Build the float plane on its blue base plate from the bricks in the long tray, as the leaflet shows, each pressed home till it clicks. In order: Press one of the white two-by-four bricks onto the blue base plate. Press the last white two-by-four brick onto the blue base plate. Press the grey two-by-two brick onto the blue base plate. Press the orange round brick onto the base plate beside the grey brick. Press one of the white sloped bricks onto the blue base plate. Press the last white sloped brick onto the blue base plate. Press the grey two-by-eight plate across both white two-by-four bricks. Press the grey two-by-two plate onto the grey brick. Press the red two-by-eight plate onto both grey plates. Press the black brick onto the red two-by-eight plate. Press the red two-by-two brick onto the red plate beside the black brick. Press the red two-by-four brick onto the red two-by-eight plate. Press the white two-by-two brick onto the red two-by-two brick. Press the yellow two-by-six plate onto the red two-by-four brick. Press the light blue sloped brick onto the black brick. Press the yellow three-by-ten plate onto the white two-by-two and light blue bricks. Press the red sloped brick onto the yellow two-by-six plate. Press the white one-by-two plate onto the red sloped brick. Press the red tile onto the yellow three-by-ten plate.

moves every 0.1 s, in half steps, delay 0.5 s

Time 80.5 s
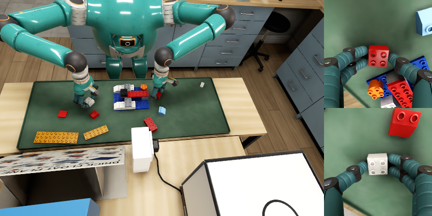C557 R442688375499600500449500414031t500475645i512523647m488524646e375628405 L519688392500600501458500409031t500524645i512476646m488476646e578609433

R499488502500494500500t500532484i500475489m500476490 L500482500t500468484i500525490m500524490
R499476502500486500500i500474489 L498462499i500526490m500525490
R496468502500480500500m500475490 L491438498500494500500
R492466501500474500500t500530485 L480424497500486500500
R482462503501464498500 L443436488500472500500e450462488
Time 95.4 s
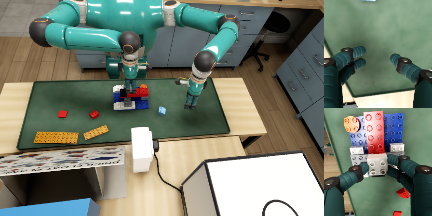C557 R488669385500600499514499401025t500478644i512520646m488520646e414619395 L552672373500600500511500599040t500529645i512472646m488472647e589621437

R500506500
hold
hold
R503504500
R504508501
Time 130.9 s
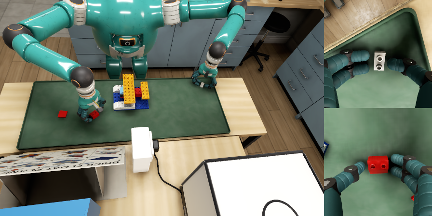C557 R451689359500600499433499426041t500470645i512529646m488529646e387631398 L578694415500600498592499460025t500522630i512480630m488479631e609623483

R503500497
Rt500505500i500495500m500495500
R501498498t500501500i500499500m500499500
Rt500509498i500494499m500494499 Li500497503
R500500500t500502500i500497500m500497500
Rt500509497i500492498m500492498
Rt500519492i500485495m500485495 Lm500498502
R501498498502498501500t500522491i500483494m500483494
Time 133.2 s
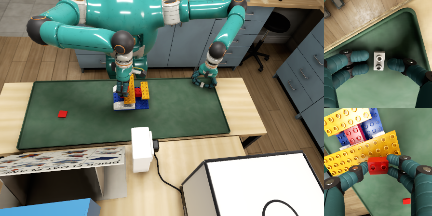C557 R489663380499600500492500400026t500478645i512522646m488522646e418617396 L578694415500600498592499460026t500523630i512479631m488479631e609624483

R504512501500496500500
Lt500500501
Lt500500499
Lt500500499
Rt500513496i500490497m500490497 Lm500499501
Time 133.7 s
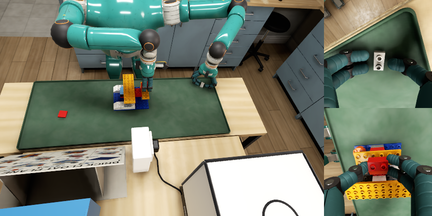C557 R505668388500600500514500401027t500478645i512522646m488522646e431621396 L578694415500600498592499460027t500523630i512479631m488479631e609624483

R500500497 Li500495503
hold
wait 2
R500512500499498502500t500511497i500491498m500491498
R502520501497498503500
R502516501i500492498
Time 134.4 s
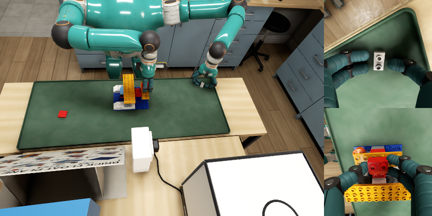C557 R505668388500600500515500401026t500478645i512522646m488522646e431621396 L578694415500600498592500460026t500522629i512479631m488479631e609624483

Rt500510497m500492498
Rt500508497i500494498m500493498 Lm500499501
Rt500507497i500495498m500494498
Rt500506498m500495498
R504504498t500507498i500495499
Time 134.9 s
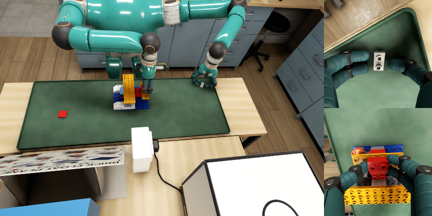C557 R505671388499600499516499401027t500478645i512522646m488522647e432622396 L578694415500600498592500460026t500522629i512479630m488479631e609624483

R506508499500502503500t500511497i500492498m500492498
R503506503t500514495i500489497m500489497
R499502502t500514495
R496502499
R497502497t500513496
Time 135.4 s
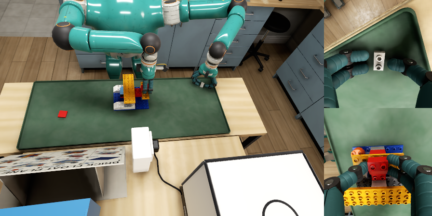C557 R505671388499600499516499401027t500477645i512522646m488522646e432622396 L578694415500600498592500460026t500522629i512479630m488479631e609624483

R501502496t500512496i500490497
R502502494m500490497
R504502498t500511496i500491497
R504504501i500492498m500491498
R502502501t500511497
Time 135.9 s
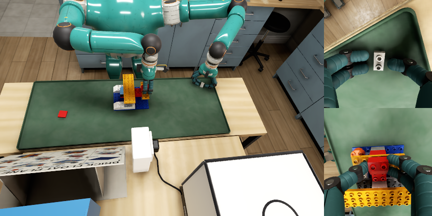C557 R505672388498600499515499401026t500478645i512522646m488522646e432622396 L578694415500600498592500460026t500522629i512479630m488479631e609624483

R500502500
Li500495504
hold
Rt500509497i500492498m500492498
Rt500508497i500493498
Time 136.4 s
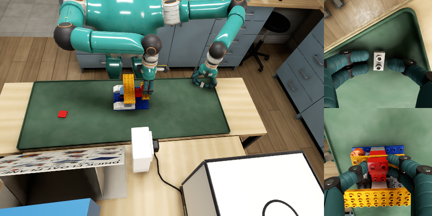C557 R505672388497600499515499401027t500478645i512522646m488522646e433622396 L578694415500600498592500460026t500522629i512479630m488479631e609624483

Rt500507498i500494498m500494498
R500500500
R500496500t500508498m500493498
Rt500510497i500492498m500492498 Lm500500501
Rm500491498
hold
Rm500492498
hold
Rt500508498i500494499m500493498 Li500494504
Rt500507498m500494498
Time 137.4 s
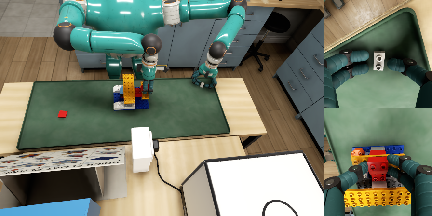C557 R505672388497600499515499401027t500478645i512522646m488522647e433622396 L578694415500600498592500460026t500522629i512479630m488479631e609624483

R503500500500500497500i500495499
R504500501t500506498m500495498
R502502501500500497500i500496499
R499502502t500505499m500496499
R496502499t500506498m500495499
R495500496t500508498i500495499m500494499
R499500494
R504502495t500507498
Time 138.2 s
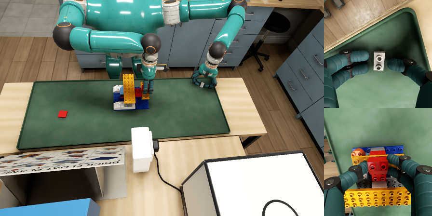C557 R505671388499600499515499401027t500477645i512522647m488522646e432622396 L578694415500600498592500460026t500522629i512479630m488479631e609624483

R506502499t500506498m500495498
R506502502t500504499i500496499m500496499
R503502503i500497499
R498502499t500504499
Li500494505
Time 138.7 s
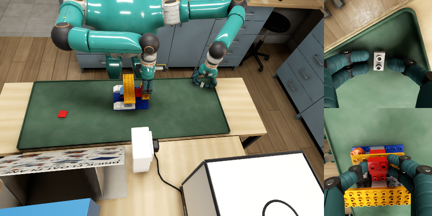C557 R505672388500600498515499401027t500478645i512522647m488522647e431622396 L578694415500600498592500460026t500522629i512479630m488479631e609624483

R498502499i500496499
hold
Rt500505499
Rt500504499i500497499m500497499
R501500498t500501500i500499500m500499500
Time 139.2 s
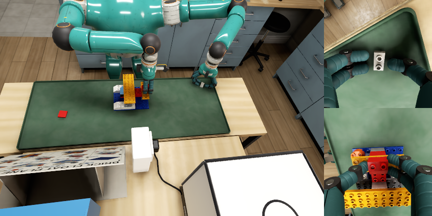C557 R505672388500600498515499401028t500477646i512522647m488522647e432622396 L578694415500600498592500460026t500522629i512479630m488479631e609624483

R501498498t500499500i500501500m500501500
Rt500498500i500502500m500502500
R500496500t500497500i500504500m500504500 Li500493504
R500482500t500496500i500505500m500505500
R503470497t500494500i500506500m500506500
R501470486493500499500
R498478473487500497500
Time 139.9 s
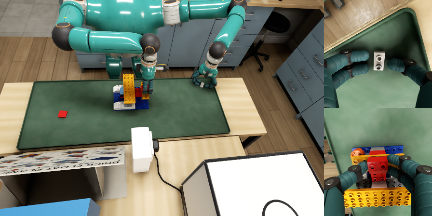C557 R505672388499600499515499401031t500475646i512523647m488523647e432622396 L578694415500600498592500460026t500522629i512479631m488479631e609624483

R498488465484500497500
R499500466484500497500
R501514480
R501522493
R501526498e494506498
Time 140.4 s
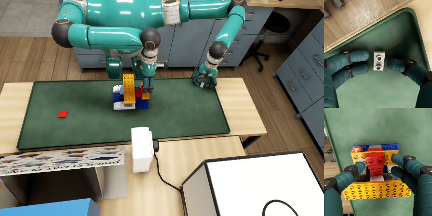C557 R505665385501600494515494401044t500469646i512530647m488530647e431619397 L578694415500600498592500460026t500522629i512479631m488479631e609624483

R500530497
R500526497t500499500
hold
R501510496t500497501 Lm500499500
R501496496t500497502 Lm500499500
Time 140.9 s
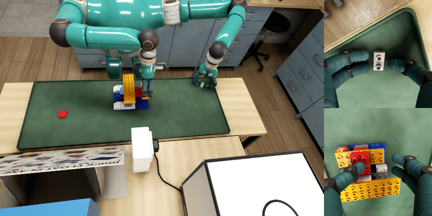C557 R505667381502599487515487402043t500470645i512530647m488530647e430619396 L578694415500600498592499460026t500522629i512479631m488479631e609623483

R503494497t500497502 Lm500500501
Lm500500501
hold
hold
L502502501t500496500i500501503m500504500
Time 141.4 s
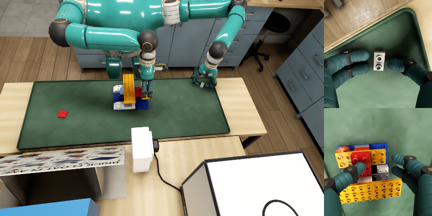C557 R504667380502599488515488402044t500469645i512530647m488530647e430619396 L578694415500600498592500460027t500522629i512479630m488479630e609623482

Rt500500499 L502496501500500503500t500495500i500504501m500505500
L502496501i500505500m500505500
Lt500497501i500507499m500505500
L500498500i500506499m500505500
Lt500497500i500506499m500505500
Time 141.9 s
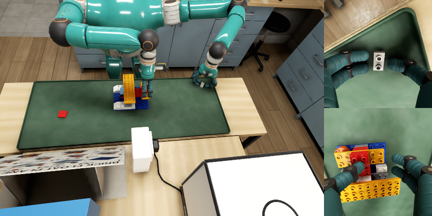C557 R505667380502599487515487402045t500468646i512530647m488530647e430618397 L578694415500600498592500460025t500522629i512479631m488479631e609623483

Lt500497500i500505500m500505500
Lt500496500i500505500m500505500
Lt500500499i500501499m500501499
Lt500498498i500502498m500502498
Lt500498497
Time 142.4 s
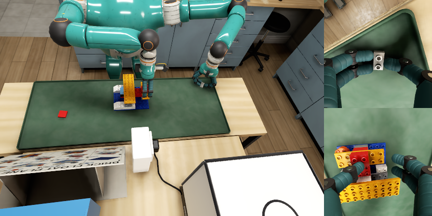C557 R505667380502599487515487402044t500469645i512530647m488530647e430618397 L578693415499600498592501460012t500516630i512487631m488487631e610623483

Lt500496498i500504499m500504499
R497498497 L500498500t500495498i500504499m500504499
R485486496500502500500 L500480500
R471474492503504500500 L497460497500504500500t500494497i500505498m500505498
R441478484503506500500 L478446492500526500500t500493497m500506497
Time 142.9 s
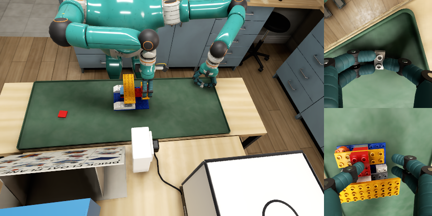C557 R505667380502599487515487402044t500469645i512530647m488530647e430618397 L578693415499600498592501460010t500516629i512489630m488489630e610623483

R415492475504506501500 L456442485501552498500t500493496i500506497
R396500470504506501500 L429450474501570498500e481464444
R390502468504506501500 L408460465500580500500
R387504468504506501500 L399464463500586500500
R387508468506506499500e406508514 L398468461501592498500
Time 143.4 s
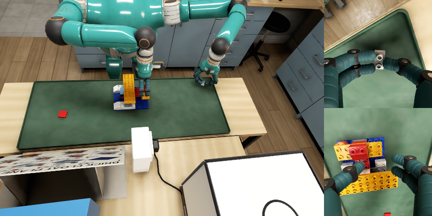C557 R498663379501599488512488402044t500469645i512530647m488530647e424617396 L577686414498600498588501453009t500515630i512489631m488489631e609622483

R389518469506506499500 L398468461500596500500e448460415
R389526469504506501500 L398466461500600500500e445462422
R391530469504506501500 L399466463500602500500e439470423
R391532469506506502500 L399468463500602500500e435478425
R391530469504506501500 L399470463500600500500
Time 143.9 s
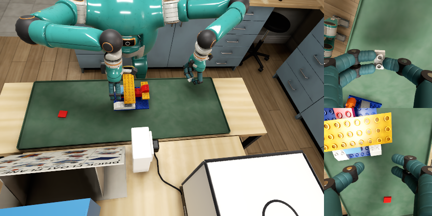C557 R469664370501600492507492401044t500469645i512530647m488530647e398619397 L553674406500600500533500406009t500515630i512489631m488489631e601613463

R393530470504506501500 L398474464500596500500
R399530473504506501500 L404486466499590502500
R410526474503506500500 L415500468499584502500e436504446
R428520478503506500500 L440518475499578502500e454510461
R446514485502506501500 L464528487500568500500
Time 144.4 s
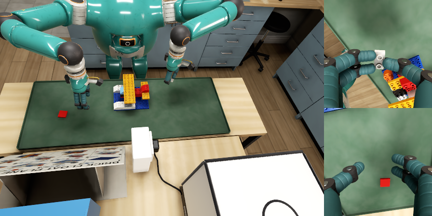C557 R439671362500600496501496400044t500469645i512530647m488530647e377624404 L526666396501600501443501418009t500515630i512489631m488489631e584605442

R472510493 L487522494500542500500
R491502498502500501500
L500500500499502502500
R502500501500500500500
hold
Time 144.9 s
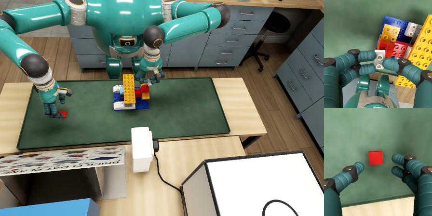C557 R417678356500600500495500400044t500469645i512530647m488530647e367628410 L506667389501600500402501479009t500515630i512489631m488489631e569607428

R502502501t500503501i500495500m500495500 L503502500
R506512505502498501500t500509501i500494500 L504508498502502501500
R511524512500496503500t500505500m500495500 L504516498503502503500
R508536512500496503500t500506500i500494500m500495500
R505538509t500504499i500497499m500497499 L500506500
